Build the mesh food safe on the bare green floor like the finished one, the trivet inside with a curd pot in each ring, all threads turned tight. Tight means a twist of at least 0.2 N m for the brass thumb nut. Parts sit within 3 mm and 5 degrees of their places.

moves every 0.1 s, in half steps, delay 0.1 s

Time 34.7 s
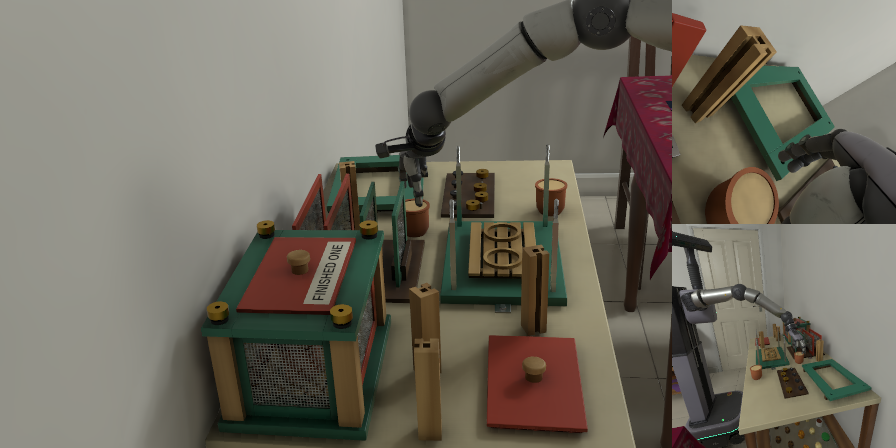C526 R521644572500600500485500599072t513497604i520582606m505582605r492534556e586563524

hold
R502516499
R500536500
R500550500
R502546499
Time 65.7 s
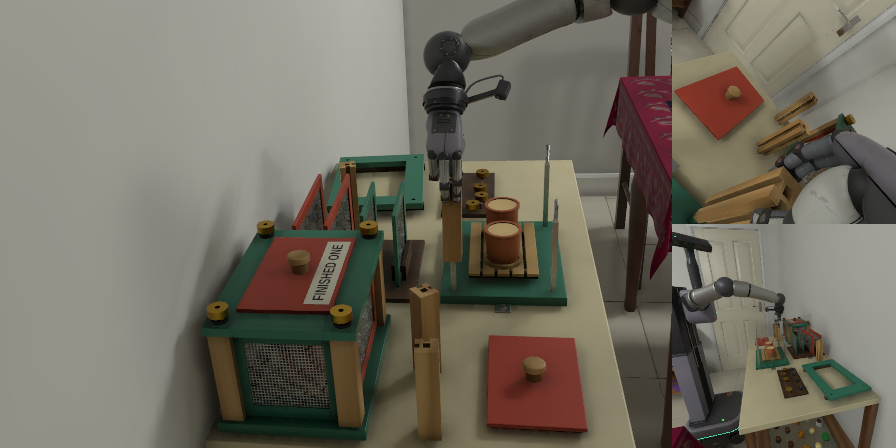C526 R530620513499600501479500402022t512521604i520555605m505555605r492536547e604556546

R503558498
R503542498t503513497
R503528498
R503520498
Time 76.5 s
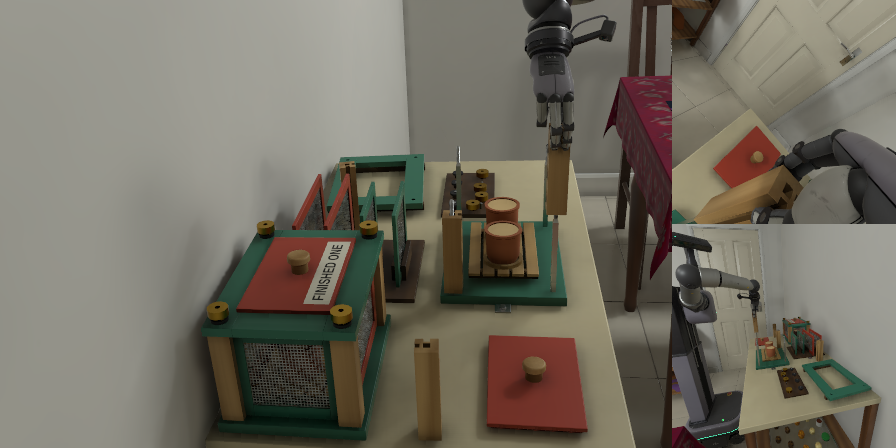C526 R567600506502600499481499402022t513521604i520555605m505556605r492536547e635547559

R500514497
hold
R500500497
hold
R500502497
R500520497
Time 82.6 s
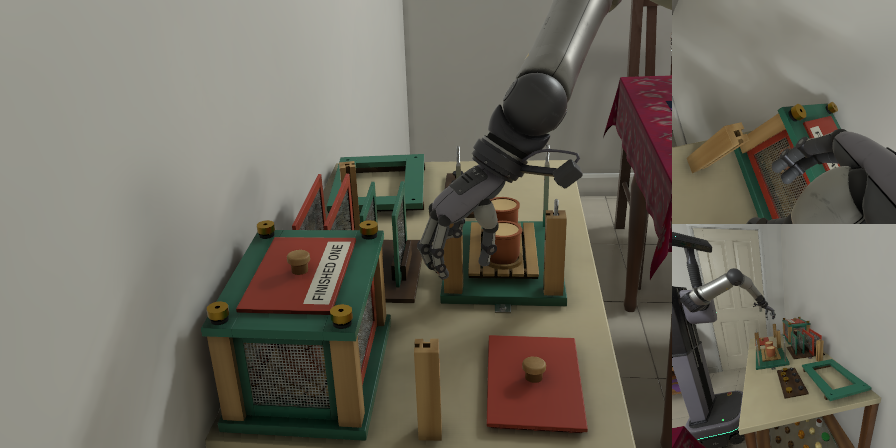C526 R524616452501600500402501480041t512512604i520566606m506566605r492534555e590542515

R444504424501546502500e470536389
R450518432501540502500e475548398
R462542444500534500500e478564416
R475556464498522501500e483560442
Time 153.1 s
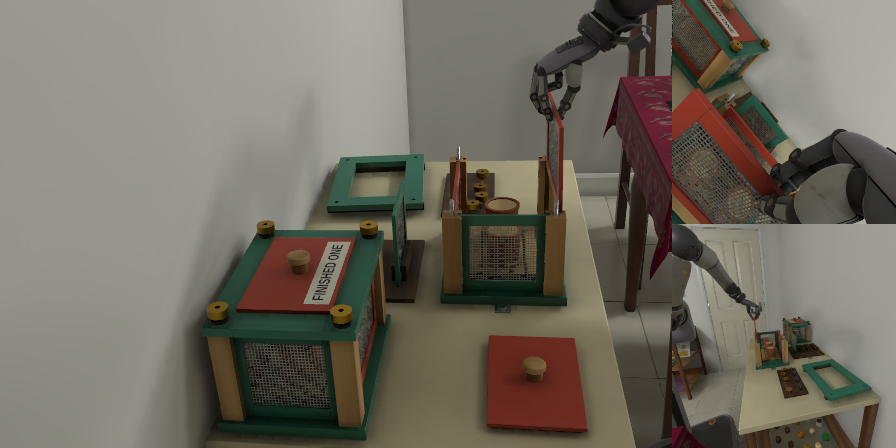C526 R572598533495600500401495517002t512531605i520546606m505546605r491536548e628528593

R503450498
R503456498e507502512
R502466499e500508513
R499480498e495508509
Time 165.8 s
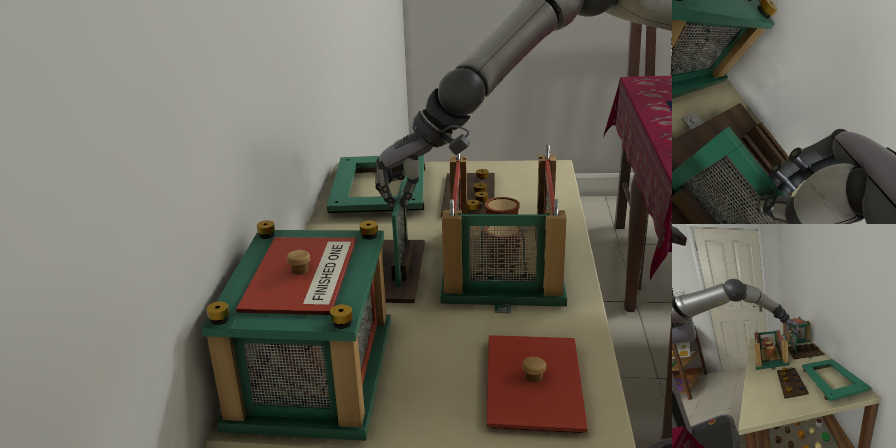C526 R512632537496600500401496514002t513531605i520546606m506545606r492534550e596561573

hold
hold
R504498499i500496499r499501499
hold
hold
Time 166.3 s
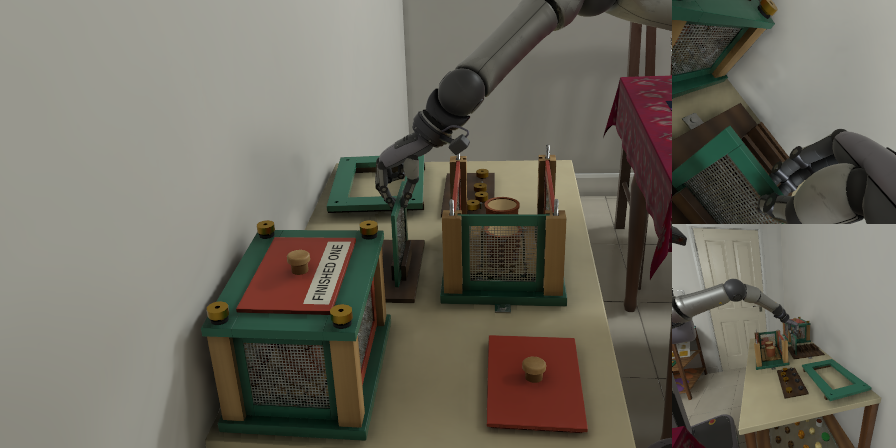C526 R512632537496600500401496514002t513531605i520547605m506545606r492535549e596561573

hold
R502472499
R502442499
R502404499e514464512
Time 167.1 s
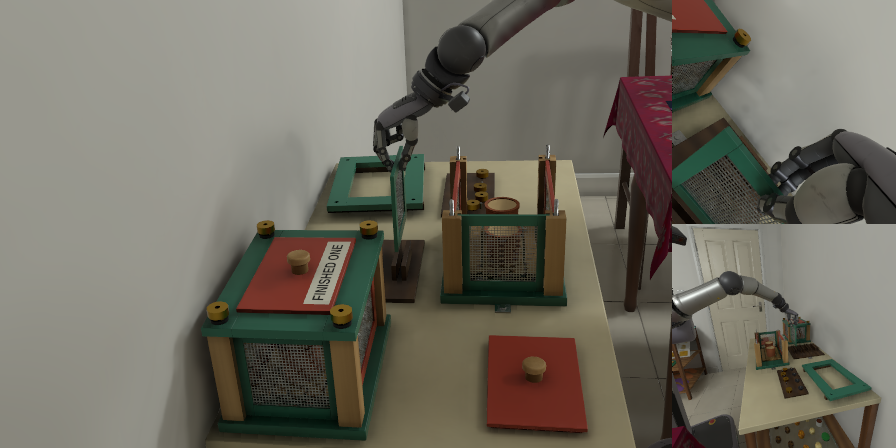C526 R512613538496600500401496514002t513531605i520546605m506545606r491536548e599554575

R534392514502470499500
R543426523502460499500
R548458526500456500500
R551480526500454500500
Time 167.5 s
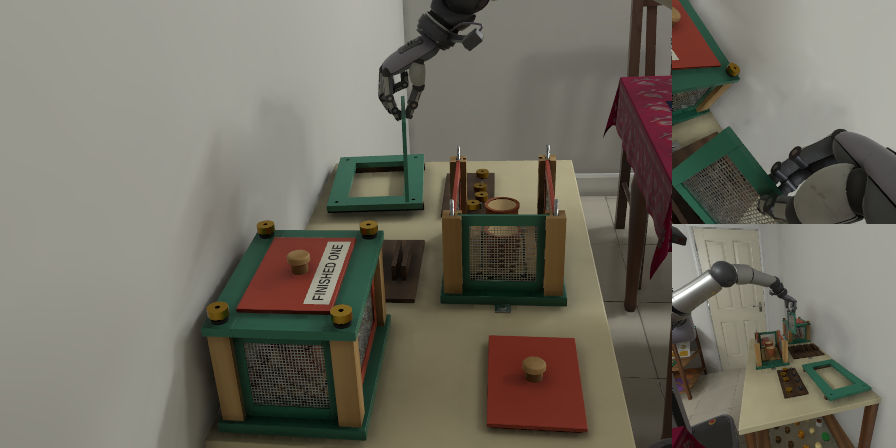C526 R518593541496600500400496495002t513531605i520546605m506545606r491536548e606547586

R551490526500452500500
R551492526499452498500
R551492526500452497500e527528570
R551492526502452499500
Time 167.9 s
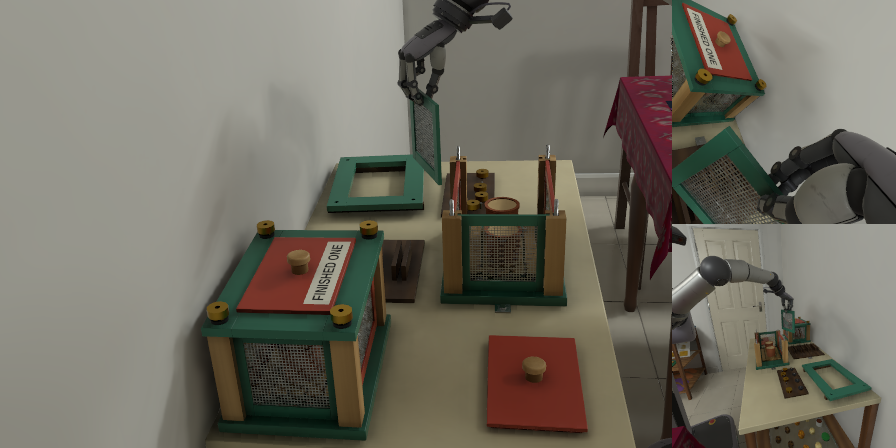C526 R526592545497600499405496468002t513531605i520546605m506545606r491536548e611549599

R551494526502452499500
R551494526500452500500
R551494526499452498500
R551492526500452500500
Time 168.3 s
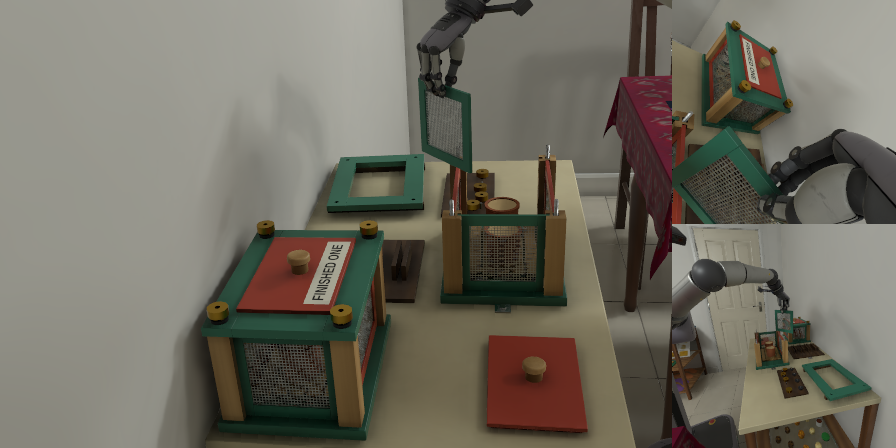C526 R534591550497600499417497445002t513531605i520546605m506545606r491536548e615553606

R551492526500452500500
R551492526500452500500
R551494526500452500500
R550494525500452500500
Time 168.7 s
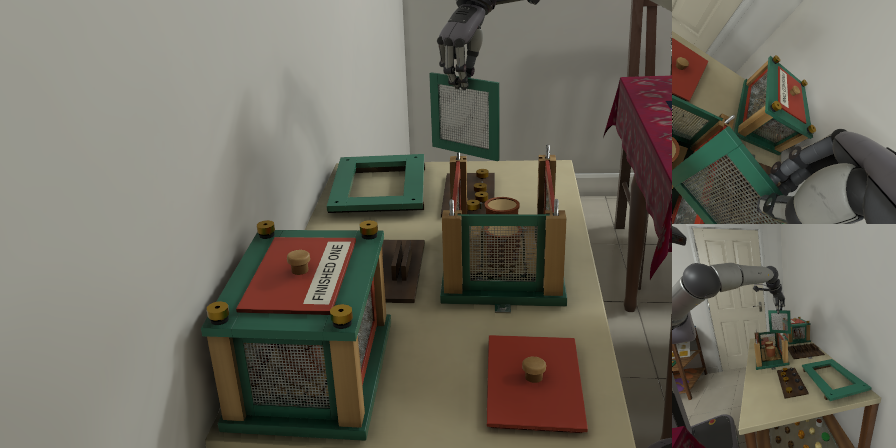C526 R542590555498600498436497424002t513531605i520546605m506545606r491536548e619557613

R550494525500452500500
R550492525500452500500
R551492526500454500500
R547492525500456500500
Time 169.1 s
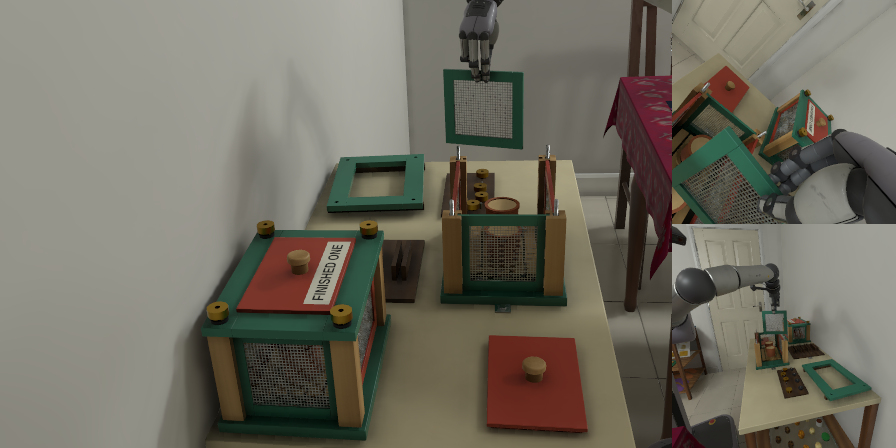C526 R552589560498600497463496407002t513531605i520546605m506545606r491536548e623561618

R543496523500460500500
R529502515500472500500
R519510508499484498500
R508510501
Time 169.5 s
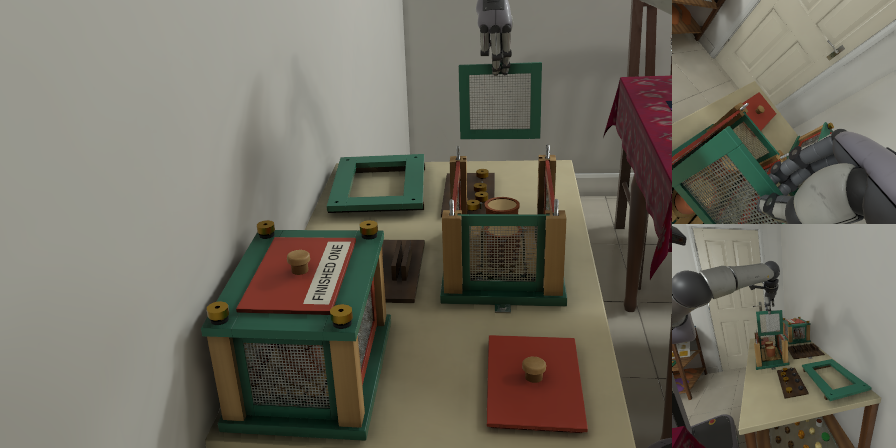C526 R558588563499600496483496402002t513531605i520546605m506545606r491536548e625562620

hold
R502502499
hold
hold
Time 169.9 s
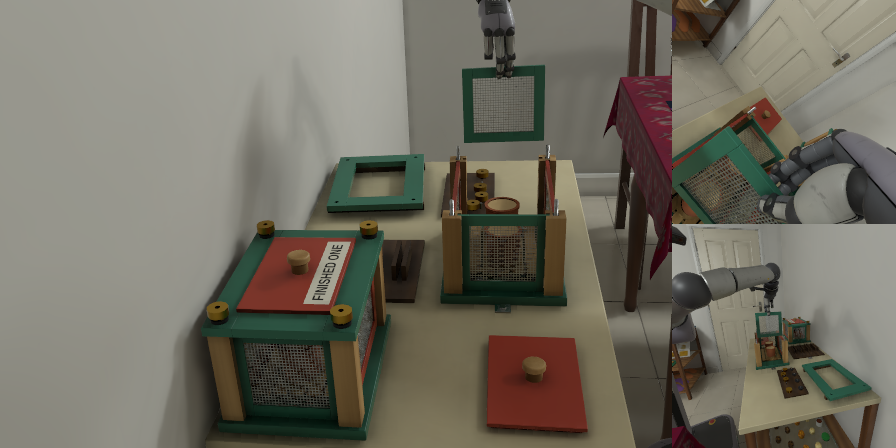C526 R559590564500600495486495401002t513531605i520546605m506545606r491536548e625563620

R500502497504498502500
R500506497e498508501
R500510497
R500516497501500502500t501509497
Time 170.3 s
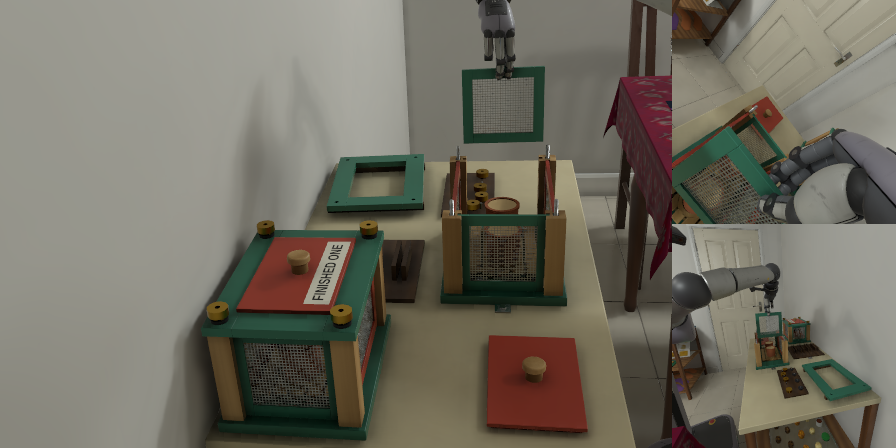C526 R559591564499600497487497401002t513531605i520546605m506545606r491536548e624564620

R500520497
R500522497
R500522497
R502522499
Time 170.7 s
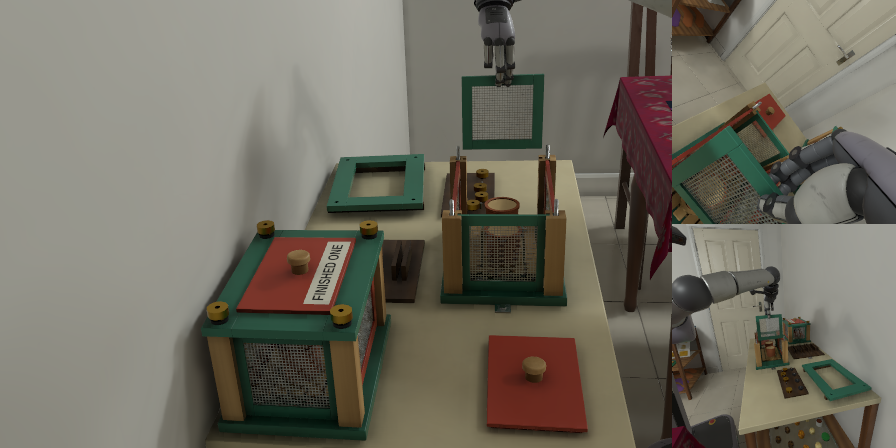C526 R559594564498600497487497401002t513531605i520546605m506545606r491536548e625565621

R503520498
R503518498
R502516499
R502516499
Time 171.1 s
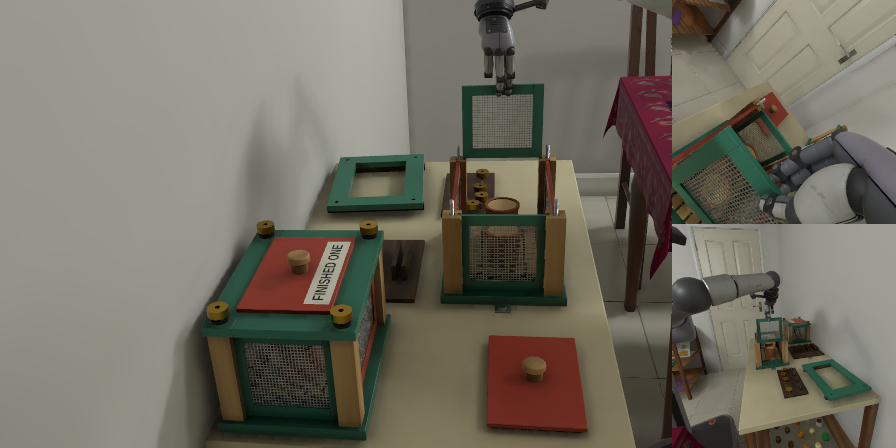C526 R559598564498600497487497401002t513531605i520546605m506545606r491536548e625566621

R502512499
hold
hold
R500498497
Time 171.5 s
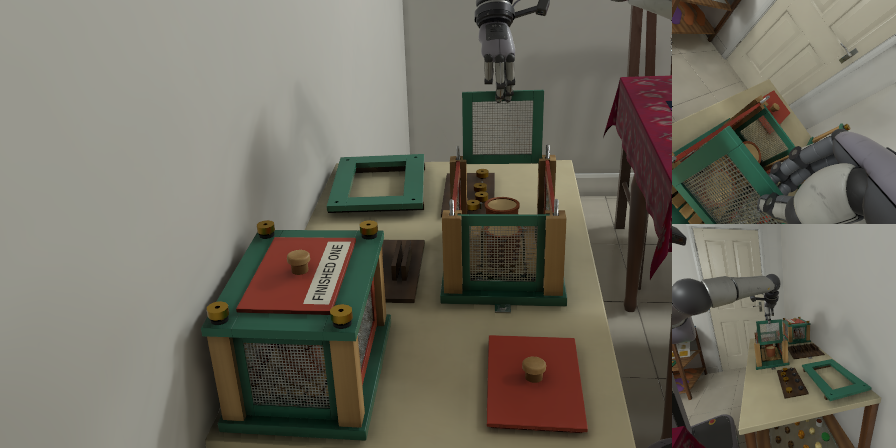C526 R559600564498600497487497401002t513531605i520546605m506545606r491536548e625567622

hold
R500502497
R502520499
R502540499
R502560499
R500572497
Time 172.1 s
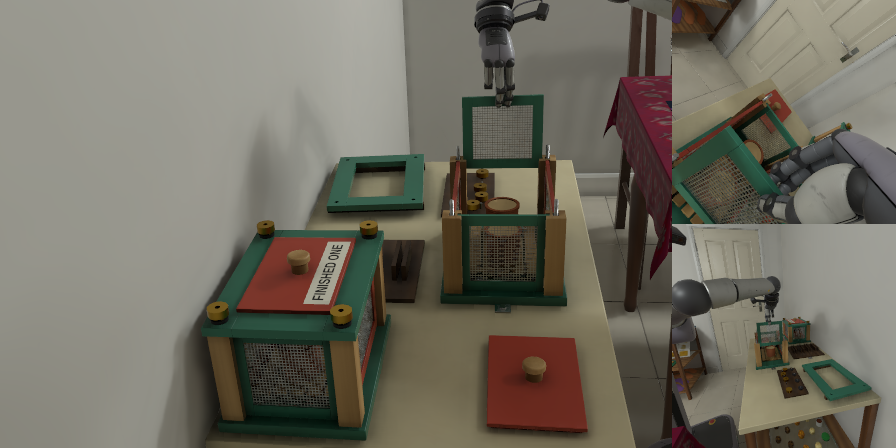C526 R559604564498600497487497401002t513531605i520546605m506545606r491536548e625569622

R500580497
R500580497
R503578498
R502570499
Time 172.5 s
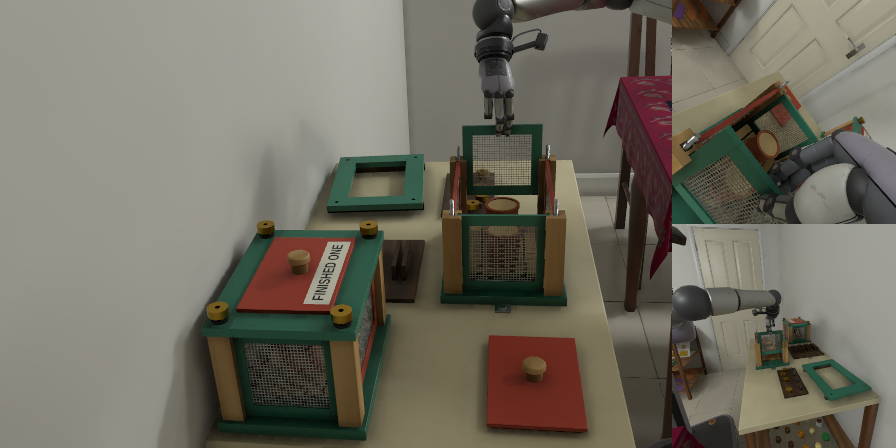C526 R559618564498600497487497401002t513531605i520546605m506545606r491536548e625572623

R502556499
R500540497
R500528497
R500520497
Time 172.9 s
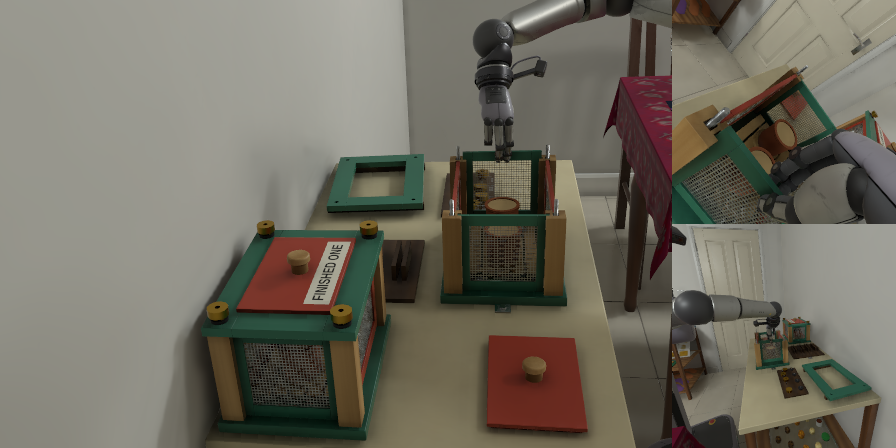C526 R559627564498600497487497401002t513531605i520546605m506545606r491536548e624574623

R502512499
hold
hold
hold
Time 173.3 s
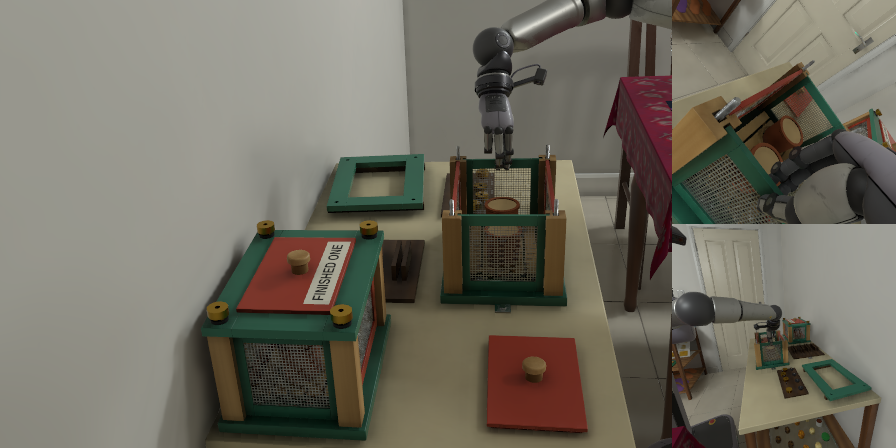C526 R559630564498600497487497401002t513531605i520546605m506545606r491536548e624575623

Rt500505499i499498500m500498499
Rt500501500i500499500m500499500
Rt500499500i500501500m500502500
Rt500497500i500503500m500503500
Rt500496500i500505500m500504500
Rt500495500i500506500m500506500r500499502
Rt500497499i500503499m500505499r500499504
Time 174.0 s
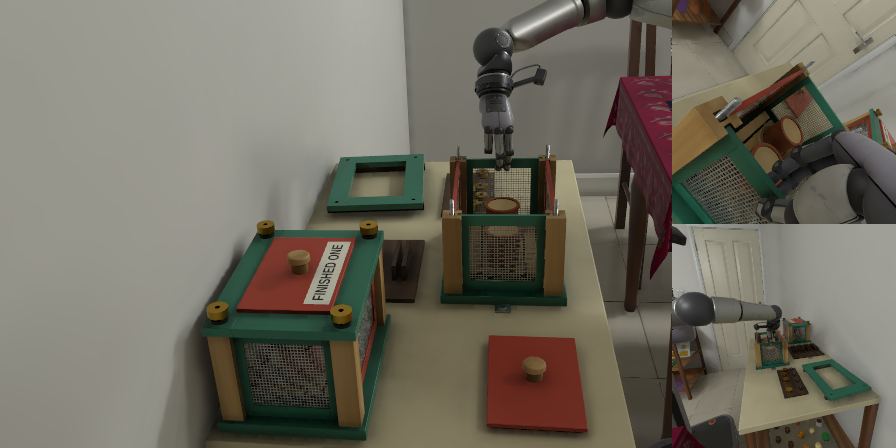C526 R559630564498600497487497401012t513527605i520551606m506550606r491535549e624575623

Rt500499499m500503499r500499505
Rr501499504
Rr501499503
R502486499t500498500i500503500m500502500
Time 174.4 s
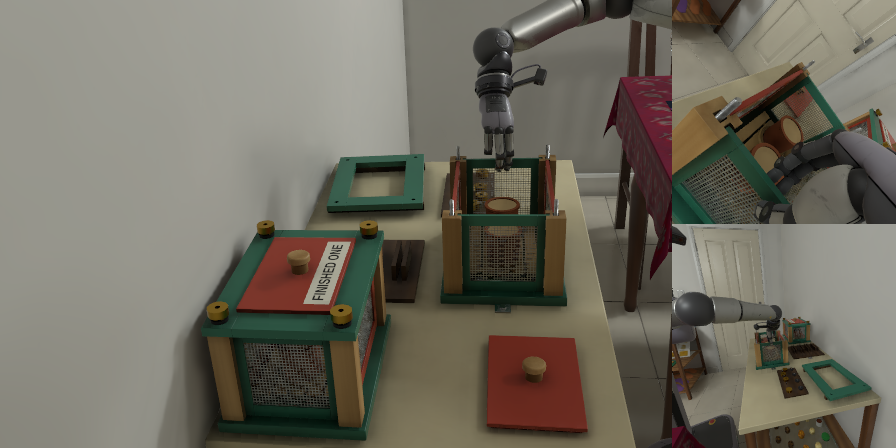C526 R559630564498600497487497401014t513526604i520552605m506553605r492534554e624575623

R502462499r500500501e505500504
R496446508500508500500t500495500i500505500m500504500r500500501e509494505
R486448524502520499500i500503501
R475466540500534497500t500496500i500504501m499504500
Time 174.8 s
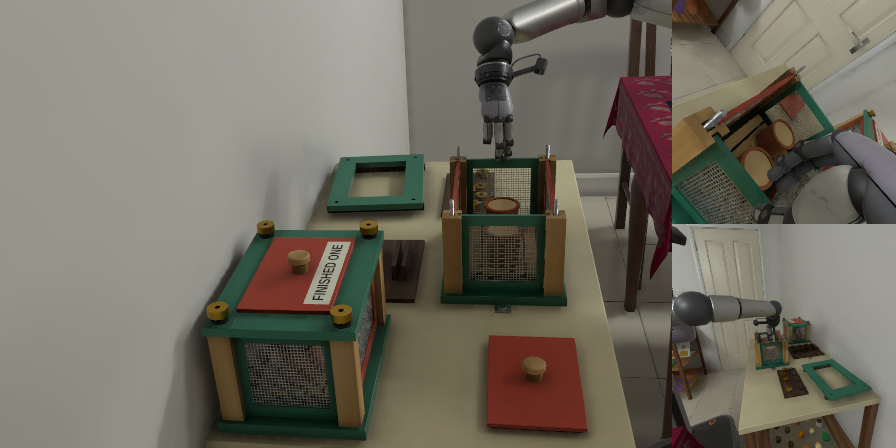C526 R558623565498600497482497402023t513522604i520557605m506557605r492534555e626574623

R470490549500540497500
R467510556499544498500t500497500i500503500m500503500
R466518557500544500500
R467522558500546500500t500497500i500502500m500503500
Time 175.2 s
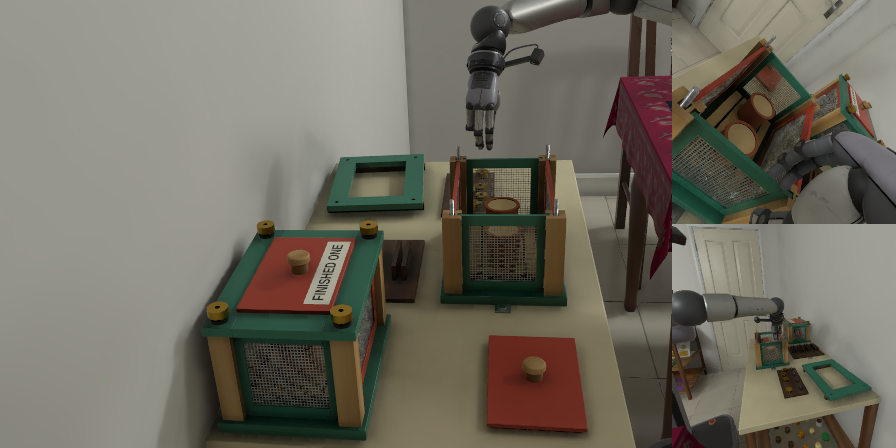C526 R553623573499600497461497408028t512519604i520560606m505560605r492534555e628574625

R466522557502546499500i500502500m500502500
R467522556502546499500t500497500i500503500m500503500
R467520556502546499500
R468522557500546500500t500497500i500503500m500502500
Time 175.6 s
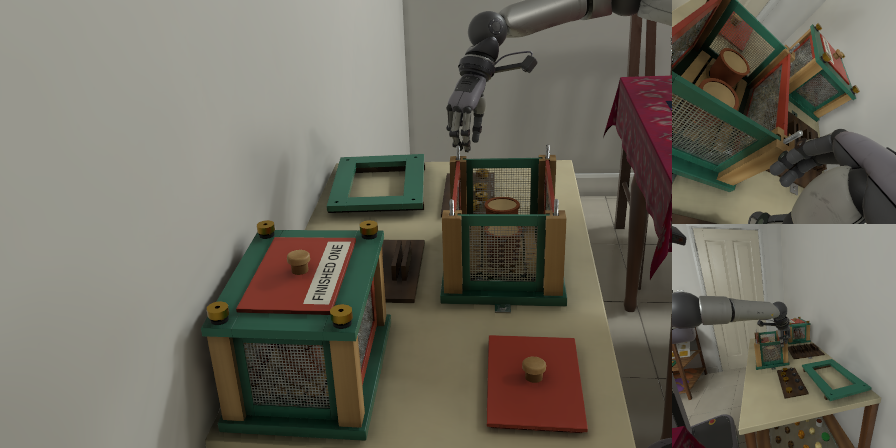C526 R547627584500600498438498422034t512516604i520563606m505563605r492534555e630575626

R467522558500544500500
R466522557502544499500t500497500i500502500m500502500
R466520557502544499500m500502500
R466520554503546500500t500497500i500502500m500503500
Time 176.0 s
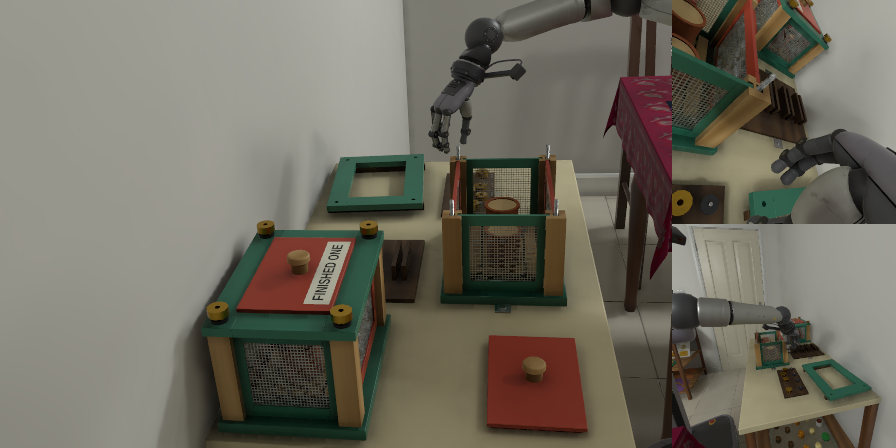C526 R542631594500600498419499441039t512513604i520565606m505565605r492534555e631575626

R467520556501546502500i500502500e493508498
R466520557501546502500t501497500i500503500m500503500
R467522558500544500500
R466522557502544499500t500497500i500503500m500503500
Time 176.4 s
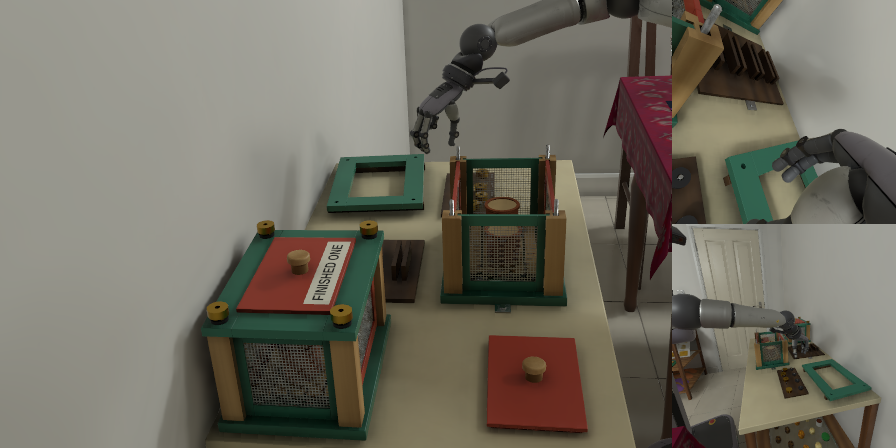C526 R536635604499600499406499466045t513510604i520568606m505568605r492534555e629576626

R467522556502546499500
R467522556502546499500t500497500i500503500m500503500
R467522556503546500500
R471534550503540500500t500498500i500502500
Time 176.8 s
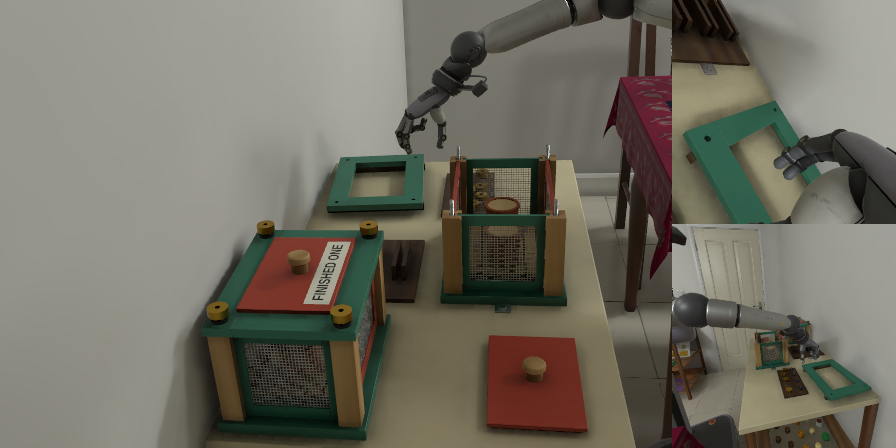C526 R529640616500600499400500496052t513507604i520571606m505572605r492534555e624575622

R476554541501532502500m500501500
R484562528500522500500
R493556513
R498538504
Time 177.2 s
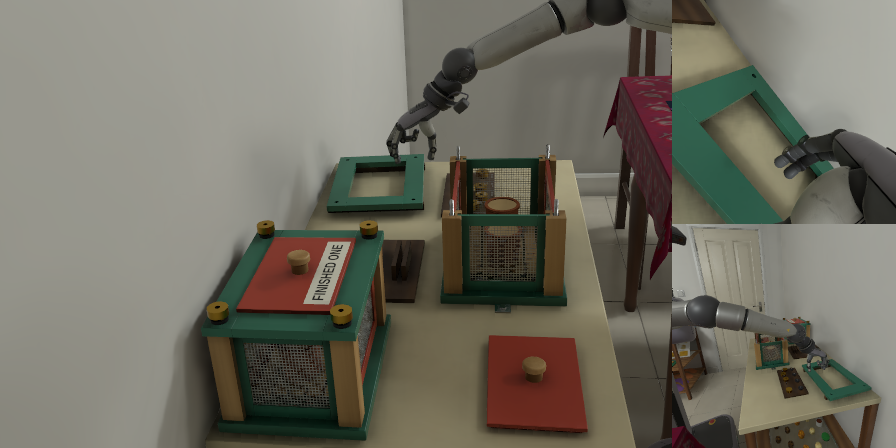C526 R526648622500600499401500511054t512506604i520572606m505572605r492534555e619577619

hold
hold
hold
hold
R502514496501500502500
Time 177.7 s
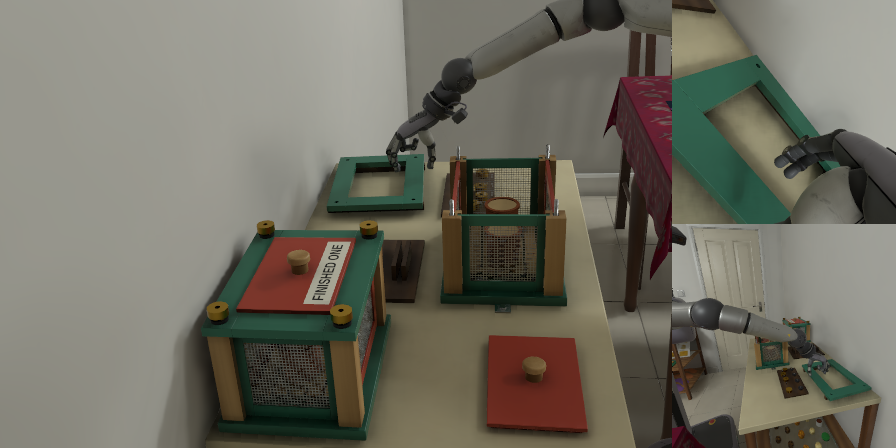C526 R525652622500600499401500512054t512506604i520572606m505573605r492534555e617579618

R501530494
R502538496
R500534497
R502522499
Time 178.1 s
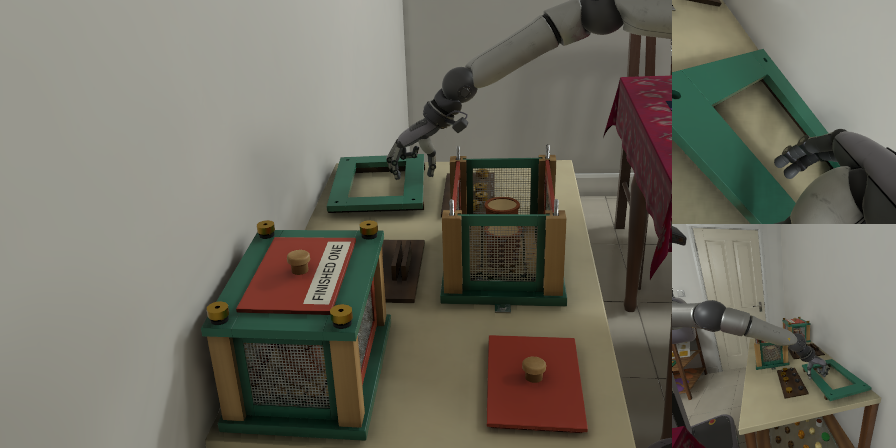C526 R525658622500600500401500512054t512506604i520572606m505573605r492534555e616581617

hold
hold
Rt500505500i500497500m500496500
Rt500506500i500496500m500495500
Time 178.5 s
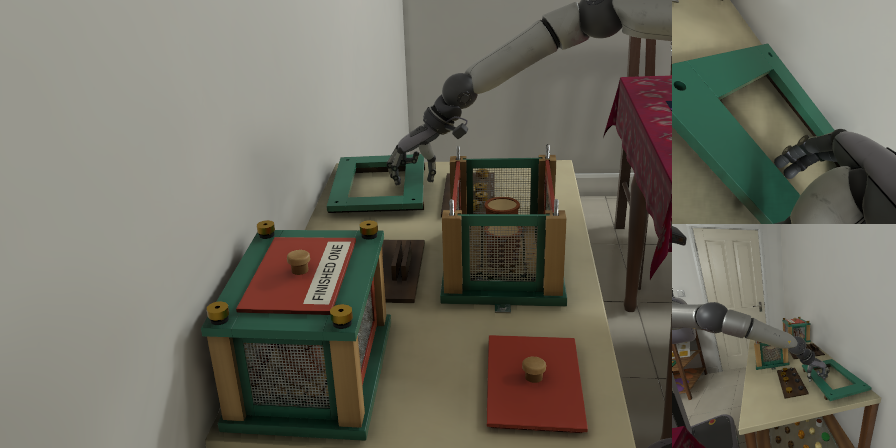C526 R525659622500600500401500512054t512506604i520572606m505572605r492534555e616582616

Ri500496500m500495500
Rt500505500i500495500m500495500
Rt500504500i500495500m500495500
Rt500504500i500495500m500495500
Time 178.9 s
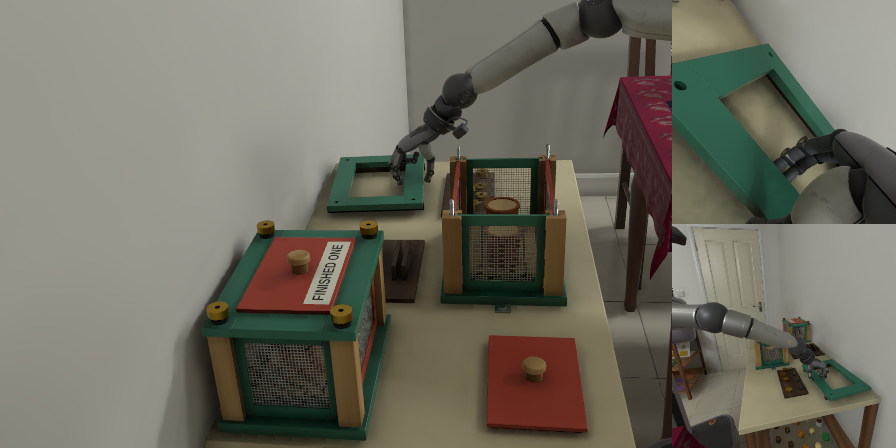C526 R525659622500600500401500512041t513513604i520567606m505566605r492534555e616582616

Rt500504500i500494500m500495500
Ri500494500m500498500
Rt500501500i500499500
Rt501511498i499495498m500495498r500500499
Rt502522495i498490498m499490497r500500497
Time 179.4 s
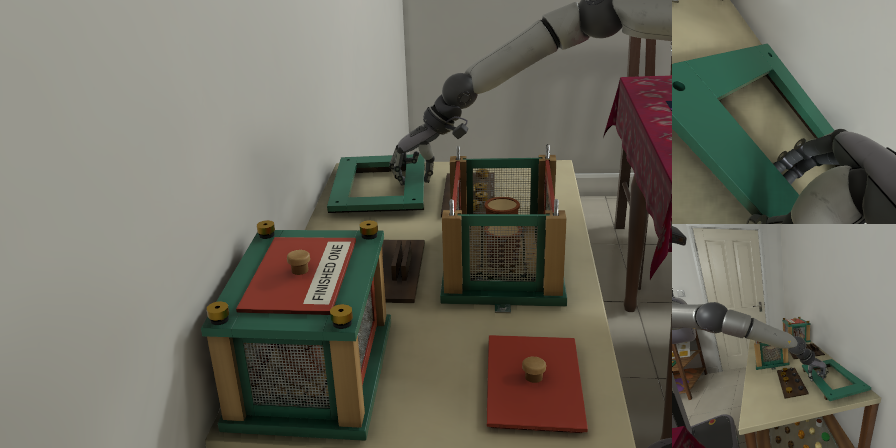C526 R525659622500600500401500512035t513515604i520562606m505562605r492534555e616582616

Rt502529491i498486496m499487495
hold
Rt503528491i499485496m500486495r500500498
Rr500500498
Rr500500498
hold
Rt502528491r500500498
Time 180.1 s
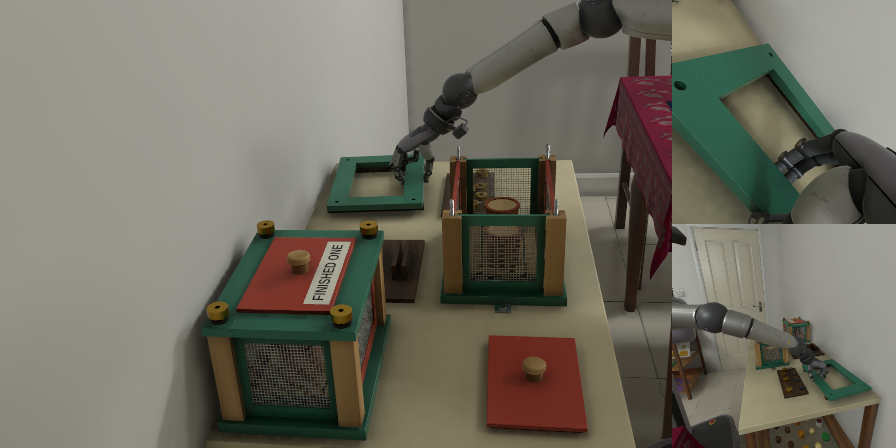C526 R525659622500600500401500512032t513517604i520561605m505561605r492534550e616582616

R500492497
R500470497
R502442499r500501498e517482515
R502408499
R503382498
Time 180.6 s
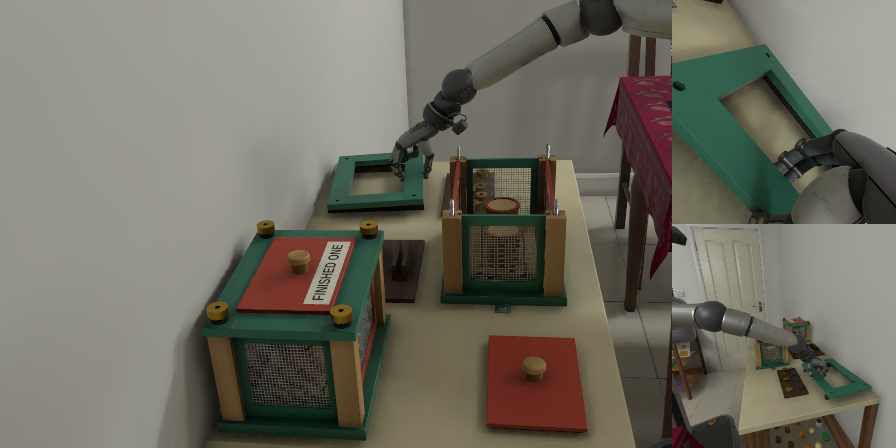C526 R525655622500600500401500512032t512517604i520561605m505562605r492534548e616580617

R504366495
R507364489t503528491r499501500
R516370472501502502500
R529384450e536462517
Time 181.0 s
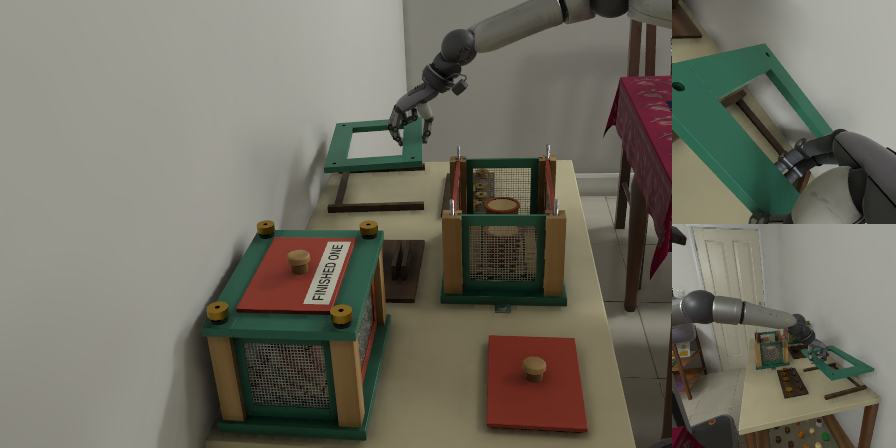C526 R526635621500600500401500512032t512517604i520561605m505562605r492535547e622573620

R543412421e540474519
R554442400500502500500e537486519
R562468387
R565484381500502500500
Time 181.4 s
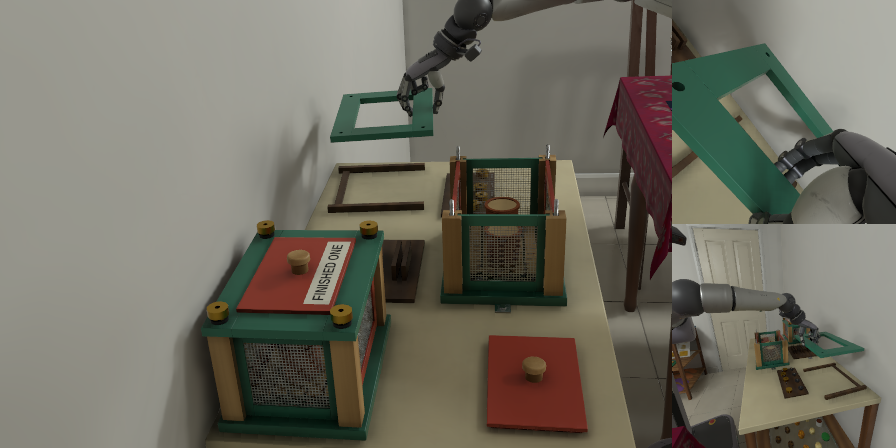C526 R532618610500600500401500513032t512517604i520561605m505562605r491536547e628567623

R565492379500502500500
R567496380500504500500
R565496379
R565494379
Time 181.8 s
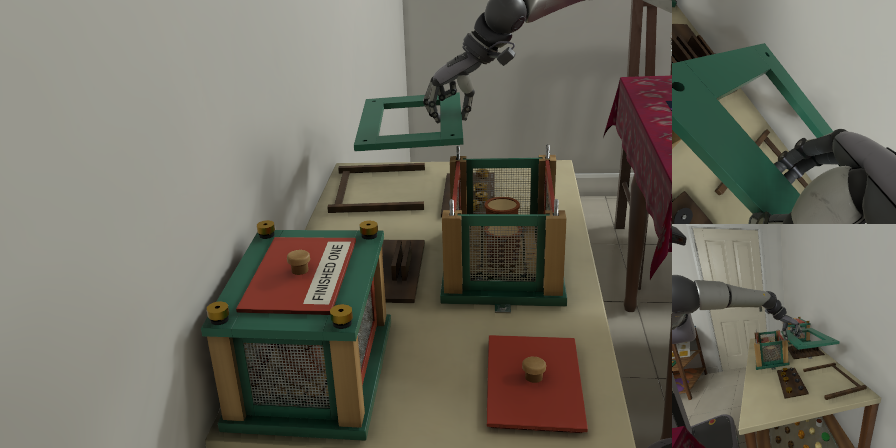C526 R542617589500600500401500515032t512517604i520561605m505562605r491536547e631565624

R565494379500502500500e476478478
R567494380e470472470
R567496380498504501500e462468461
R565494379
